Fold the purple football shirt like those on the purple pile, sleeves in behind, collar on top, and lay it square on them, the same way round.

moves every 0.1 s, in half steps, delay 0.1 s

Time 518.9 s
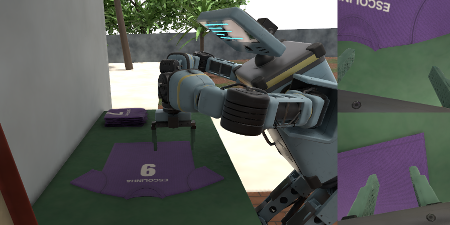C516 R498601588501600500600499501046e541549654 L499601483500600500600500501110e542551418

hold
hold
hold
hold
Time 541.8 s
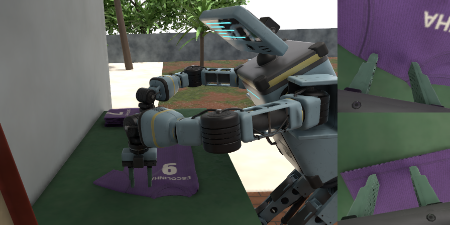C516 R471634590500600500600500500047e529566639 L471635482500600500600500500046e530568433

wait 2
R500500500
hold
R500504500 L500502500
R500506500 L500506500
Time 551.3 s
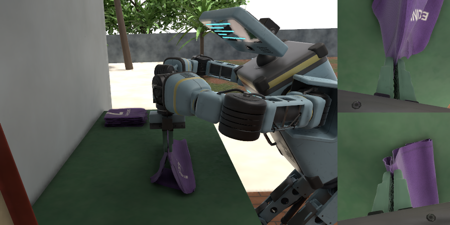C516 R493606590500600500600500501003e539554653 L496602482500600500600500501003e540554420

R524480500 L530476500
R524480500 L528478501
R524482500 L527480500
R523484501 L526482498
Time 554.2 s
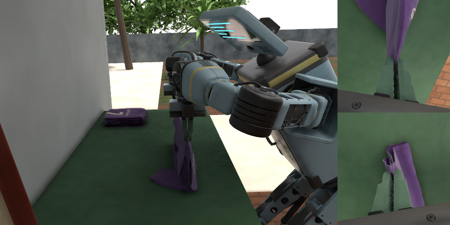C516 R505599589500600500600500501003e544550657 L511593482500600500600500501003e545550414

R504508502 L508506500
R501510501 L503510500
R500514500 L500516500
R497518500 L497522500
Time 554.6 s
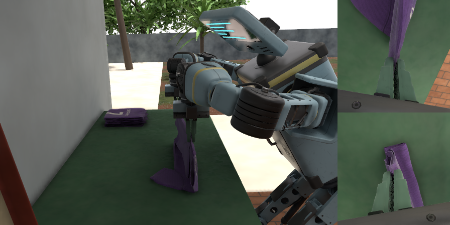C516 R507600590500600500600500501003e544551658 L513594482500600499600500500003e546550414

R497520500 L494524500
R494518500 L492522500501500499500
R493516501 L490518501500500497500
R490514501500500497500 L486516499500500497500
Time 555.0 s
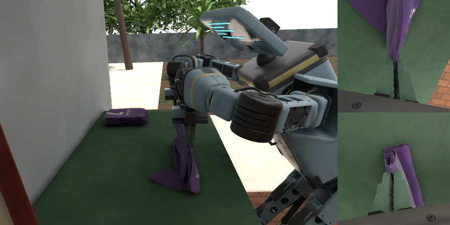C516 R506604590500600500600500501003e544553657 L513599482500600500600500500003e545553414

R487514501e495498494 L482516500500500497500
R484514501500500497500 L479516500500500497500
R483512499500500497500 L479516500499500496500
R483512499500500497500 L479514500e489502512
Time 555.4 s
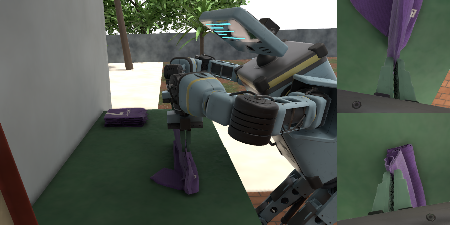C516 R503607590502600500600498501003e542553656 L509603482503600500600497500003e544555415

R483514499502500496500 L479516500500500497500e491498508
R483516502500500494500 L477516502502500496500e489504512
R484518501 L479518500500500494500
R483518499499500496500 L479518500500500494500
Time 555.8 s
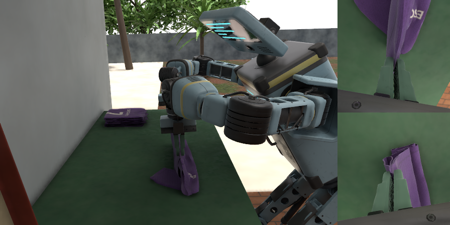C516 R500610590506600500600494501003e540555654 L504606482506600500600494500003e541556417

R482518500500500494500 L477520499500500494500
R482518500500500494500 L477522499500500494500
R482518500500500494500 L477522502499500496500
R482520500500500494500 L477520502499500496500
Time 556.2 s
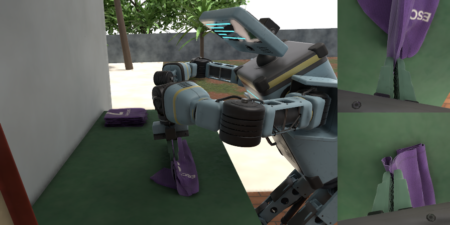C516 R496614590509600500600491501003e538557651 L500610482510600500600490500003e539558420

R482520500500500494500 L476522500500500494500
R482518500500500494500 L477522499500500494500
R482518500500500494500 L477520499500500494500
R482518500500500494500 L479520500500500494500
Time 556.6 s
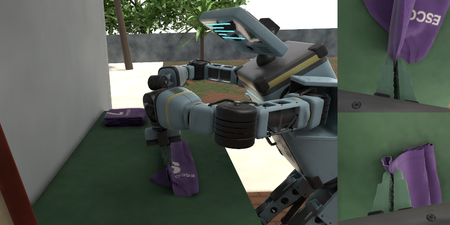C516 R492618589513599500599487501003e535559648 L495615482513599500599487500003e536561423

R482516500500500494500 L477520502500500494500
R482516500500500494500 L477520502500500494500
R483516499500500494500 L477522499500500494500
R482516500500500494500 L477522499499500496500
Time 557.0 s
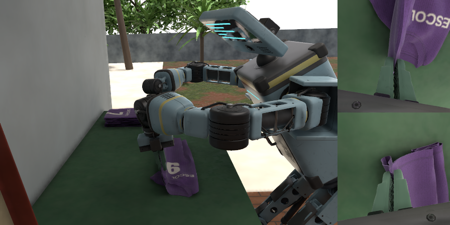C516 R488622589518598500598482501003e532561645 L490620482518598500598482500003e533563427

R482516500500500494500 L477520502499500496500
R482516500500500494500 L477520502500500494500e488504522
R480514499499500496500 L479520500500500494500
R480514499499500496500 L479518500500500494500
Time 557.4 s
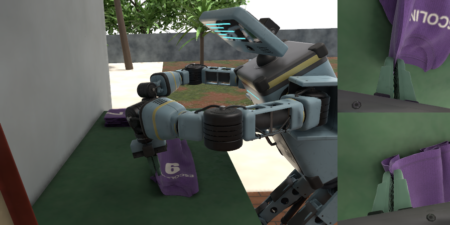C516 R484625589522598500598478500003e529564640 L485624482522598499598478500003e530565432

R482514500500500494500 L480518502500500494500
R482514500500500494500 L480518502500500494500
R482512500500500494500 L480518499
R482512500 L480518499499500496500
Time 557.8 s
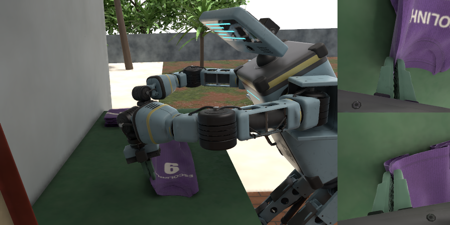C516 R480629589526597500597474500003e527566636 L480628482526596500596474500003e527567437

R482512500502500496500 L479516500500500494500
R482512500500500494500 L480514502500500494500
R482510500 L482512500
R483508499500500497500 L483512499499500496500
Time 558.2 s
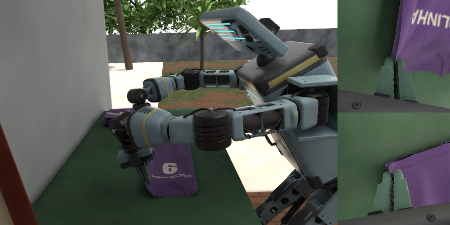C516 R476631589529596500596471501003e524568630 L476632482530595500595470500003e525570443

R483508499500500494500 L484510501500500494500
R484508501500500494500 L484510501500500494500
R487506501502500496500 L484508501
R492502500 L493504501499500499500
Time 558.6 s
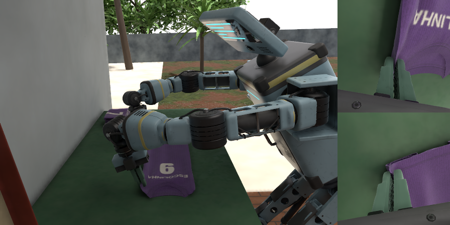C516 R472633589533594500594467501003e522570624 L473634482533594500594467500003e523572449

hold
L500500500
R500500500499500499500
L500500500501500499500
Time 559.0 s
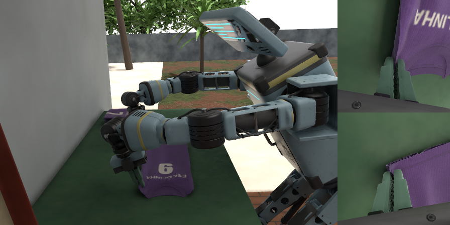C516 R471633589533594501594467500003e522570622 L472635482534594499594466500003e522572451

hold
hold
R500498500500500500510 L497498500500500500510
R497498500500500500515 L494498500500500500514
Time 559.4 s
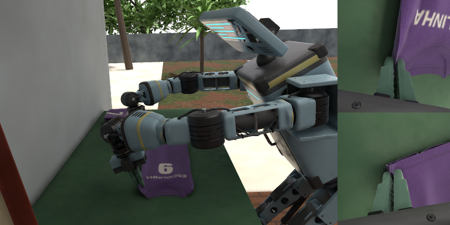C516 R471633589534594500594466501003e522570622 L471635482534594500594466500003e522572451

R494496500 L494496500
R494496500500500500509 L494496500500500500509
R493496501 L494496500
R493498501500500500509 L494498500500500500509
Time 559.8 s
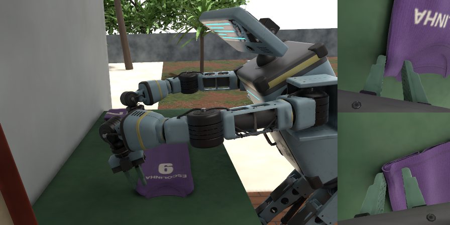C516 R470633589534594500594466501027e521570621 L470634482534594500594466500026e522572453

R494498500 L493498501
R494498500 L494498503
hold
R497496500 L499496499
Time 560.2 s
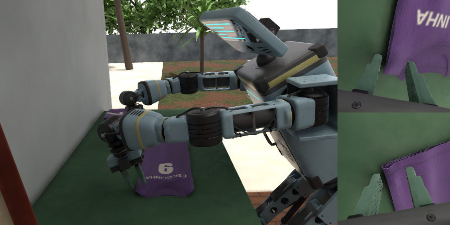C516 R469632589534594500594466500036e521570619 L469633482534594500594466500035e522572455

R493484501 L496488498
R487472501500500500504 L492478500500500500504
R489464499 L491474502
R490464498500500503500 L491474502499500501500
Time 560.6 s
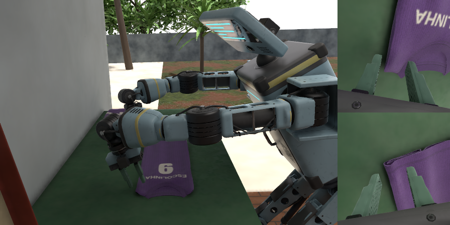C516 R467629589534594500594466500040e520569617 L468631482534594500594466500039e521571456

R493466498 L491474502
R497470497501500501504 L493474501501500501505
R503474494503508503500 L494474500501500501500
R508474490504516504503 L496476498
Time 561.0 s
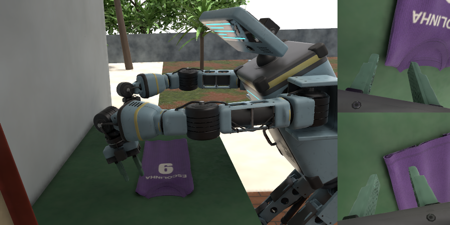C516 R466622589532595500595468500044e520565616 L466625483533594500594467500044e521568458

R515474489505520506500 L498476504503508503500e500480497
R525476486507522507500 L500476508505518506505
R536478483507524507500 L501474516505522506500
R541480479507524507505e519474545 L503476521505522506500
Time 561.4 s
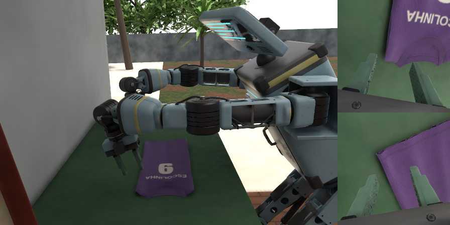C516 R469616587528596500595472486047e522561623 L466620483531595500595469494049e521564457

R541484479507524507500 L504474529507522507500
R539486478507526507500 L504478531507522507505
R538496476505526506500 L505486533507524507500
R532496476504526507505 L504486534507524507503
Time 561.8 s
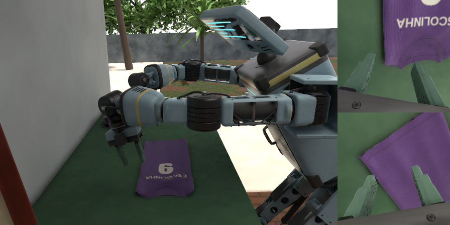C516 R478613582522597500592479468052e525556631 L466615489526597500594474477054e521561456

R530498476503526506500 L504492531507526505500
R528500475503528506503 L504498531506528503500
R528502472500528506500 L504502531506528503500
R528500472500528506500 L504500531506528503500
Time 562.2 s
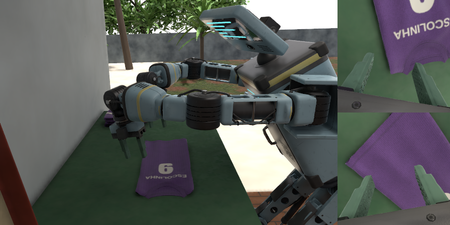C516 R484612577517598499585484450060e527555635 L467613496522598499588480458057e521560457

R527500470503528506500 L506500530506528503500
R524500467503526506500 L507500532506530503503
R526500466503526506500 L506500530506530503500
R526500466501528507500 L504500531504530504500
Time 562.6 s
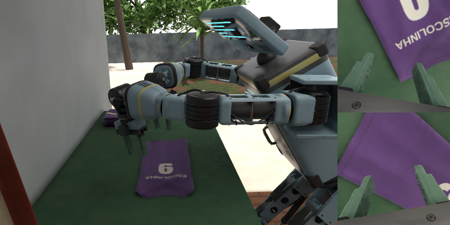C516 R490612571513599497575488435060e528554636 L468613502520598499579483441058e521561460

R523500466501528507500e498486491 L507500532504528504500e498500510
R522500464500526506500 L507500532506528503500e496492514
R523500463501526504500 L507500532504528502500e498494518
R522500461503526506500 L505498533506528503500
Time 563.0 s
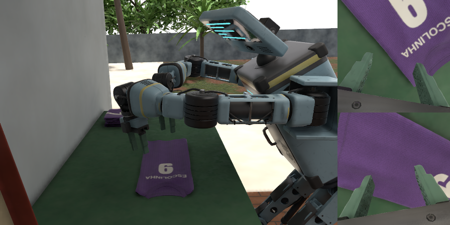C516 R495613564507600496561492421060e528552634 L469613509517599498565487425060e520561462

R522504461503526506500 L505502533506528503500
R519500461501526507500 L505500533506528503500
R519500461501526507500 L507500532503528503500
R519500461501524504500 L507500532503526503500
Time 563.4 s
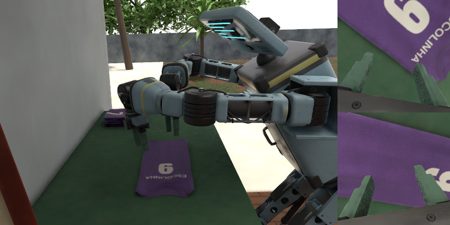C516 R500613555502600496542496409060e526550630 L470613516514599498545492411060e520561466

R516500461501524504500 L507500532506526503500
R515500460501524504500 L506502530506524503500
R515502460503522506500 L506502530506524503500
R513502461501522507500 L507500532504524502500
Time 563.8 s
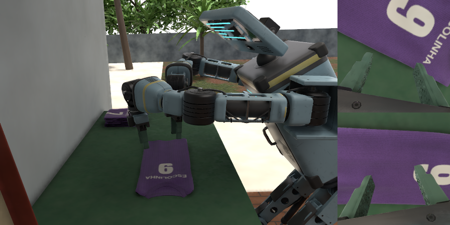C516 R504613546498600497525498403060e524548623 L472613523512599498527495404060e520561469

R513502461500522506500 L506500530503524503500
R512500462501520504500 L504500529503522503500
R510500464501520504500e495488459 L506500527504522502500
R510500467501518504500e498486464 L506500524504520502500e501494513
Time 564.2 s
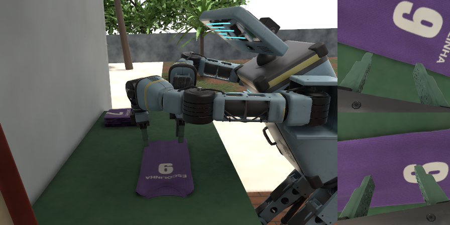C516 R507613538493600499510499400060e522546615 L473613530510600499510498401060e519561474

R508500479 L505500517
R502500493500504500500
L500500500500500500500
hold
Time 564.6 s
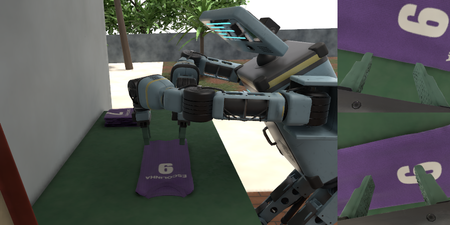C516 R509613533491600500501500400060e522544609 L474613533509600500501500400060e520561476

R500502500 L499502499
R500510500 L499512499
R501520501 L500522500
R501530501 L500530500
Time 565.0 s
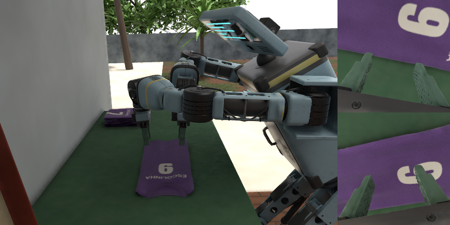C516 R509614533492600500501500400060e522545609 L474614533509600500501500400060e519561475

R500534500 L499534499
R500536500 L499538499
R501538499 L499540499
R503540500 L499542499
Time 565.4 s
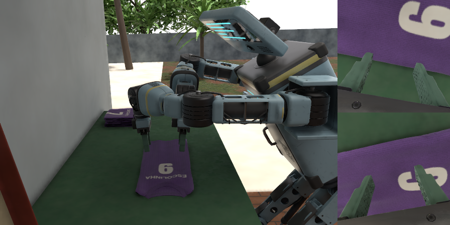C516 R509620534492600500501500400060e521549609 L474620533509600500501500400060e519565475

R501540501 L497540500
R500538500 L497538500501500501500
R500534500499500501500 L500536500
R500530500 L500534497e499510501
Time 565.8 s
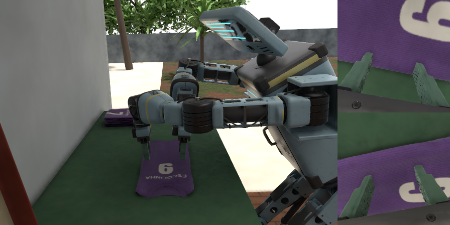C516 R509629534492600500501500400060e520554608 L473630533509600500501500400060e520570476

R501524501 L500526500
R500514500 L499514501
R500506500
hold
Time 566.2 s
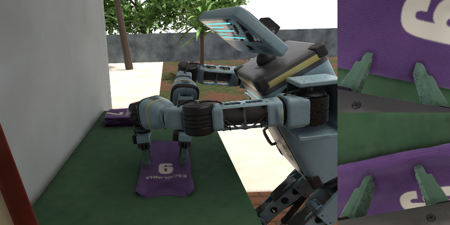C516 R509634534491600499501499400060e519557608 L473635533508600500501500400060e520572476

hold
hold
R500504500 L500504500
R500506500 L501506499
R500508500 L501508499
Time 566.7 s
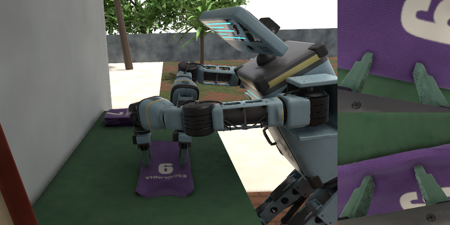C516 R509635534491600499501499400060e519557608 L473636533508600500501500400060e520572476

R499508501 L500508500500500500497
R499508501 L500510500
R499506501 L501508501
R500508500 L500508500
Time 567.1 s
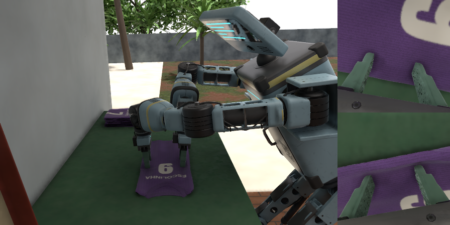C516 R509637534491600499501499400060e519558608 L473638532508600500501500400057e520573476

R500508500 L501510501
hold
R497508500 L500508500500500500503
hold
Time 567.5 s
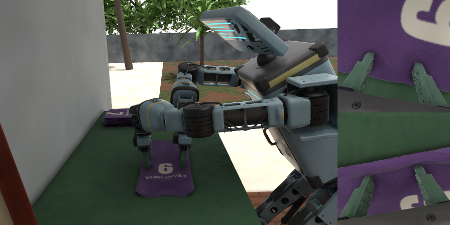C516 R509637534491600499501499400060e519558608 L473638532508600500501500400059e520574476

hold
hold
L501510499500500497500
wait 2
R500508500501500501492 L500508500501500499492
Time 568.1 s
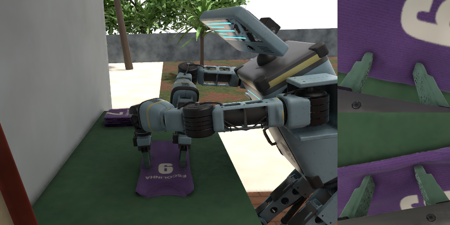C516 R509637534491600499501499400060e519558608 L473638533508600500501500400060e520574476

hold
hold
R499508501501500499503 L500510500500500500503
R499508501501500499497 L500510500500500500497
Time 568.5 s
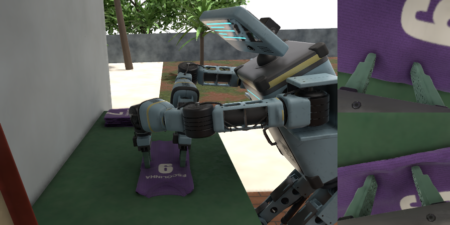C516 R509637533490600500501500400052e519558607 L473638532508600500501500400052e520574476

hold
L501508499
hold
R501508501500498500495 L500508500500500497494
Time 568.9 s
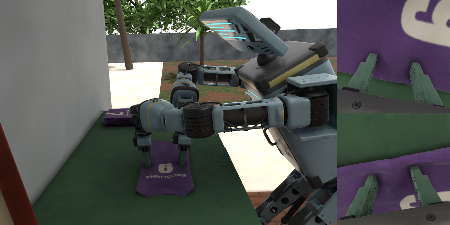C516 R509637533491600500501500400050e519558607 L473638533507600500501500400049e520574476

hold
R501508501500500500495 L500508500501500499496
L500510500
R499508501501500499495 L500510500500500500495
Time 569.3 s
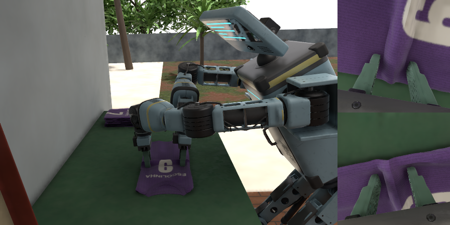C516 R509637533491600499501499400040e519558608 L473638533508600500501500400040e520574476

L500508500
R500508500500500500495 L500508500501500499495
R500508500500500500500
R501508501501500499495 L500510500499500499495
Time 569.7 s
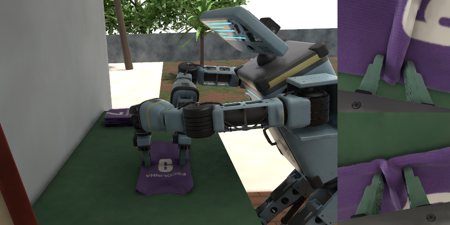C516 R509637533491600499501499400031e519558608 L473638533508600500501500400031e520574476

L500510500499500499500
R500508503500500500494 L500508500500500500495
hold
R500508500500500500496 L500508500501500499494
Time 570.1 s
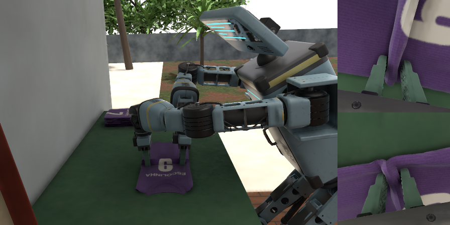C516 R509637533491600499501500400021e519558608 L473638532508600500501500400022e520574476

hold
R500508500501500499494 L500510500499500499496
hold
R500508503500500500496 L500508500500500500496
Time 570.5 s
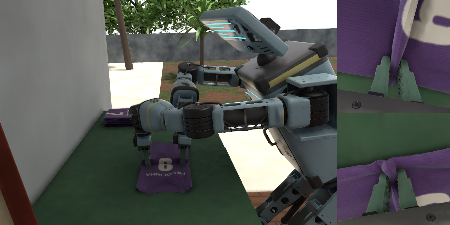C516 R509637533491600499501500400013e519558607 L473638533508600500501500400013e520574476

hold
R500508500500500500497 L501510499501500499497
R500510500501500499500
hold
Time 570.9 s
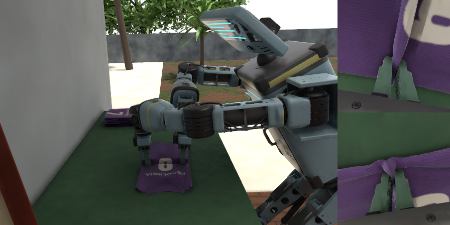C516 R509637533491600499501499400007e519558608 L473638533508600500501500400007e520574476

R501508501 L500510500
hold
hold
hold
L500508500
hold
hold
L500510500
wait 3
L500508500
hold
hold
L500510500
hold
hold
L500508500
R500510500
L500510500
R501508501
hold
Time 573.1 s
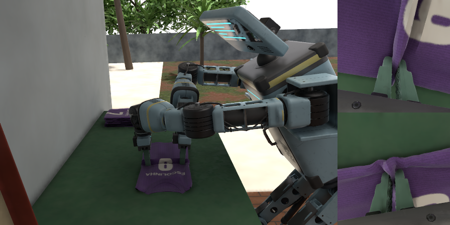C516 R509637533491600500501500400007e519558607 L473638533508600500501500400007e520574476

hold
L500508500
hold
hold
L500510500
hold
hold
hold
L500508500
hold
L500510500
hold
hold
hold
L500508500
hold
L500510500
hold
hold
hold
L500508500
hold
L500510500
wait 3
L500508500
hold
L500510500
hold
hold
R499504501 L500504500e501510501
R499492501e501512507 L500490500500500500500e507514502
R499472501501500501500e504510510 L497470500e511508506
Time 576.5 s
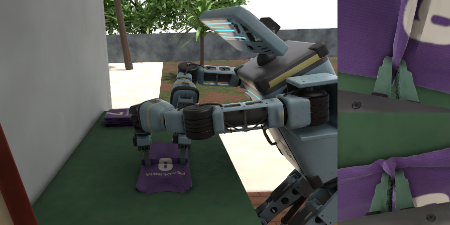C516 R509637534491600500501500400007e519558608 L473638533508600500501500400007e520575476

R499454501e507496510 L496450501500500503500e514492509
R500442500e508482509 L500440500e514480512
R500444500499500501500e511476506 L500442500e514470512
R500452500e511474503 L499452499e513468515
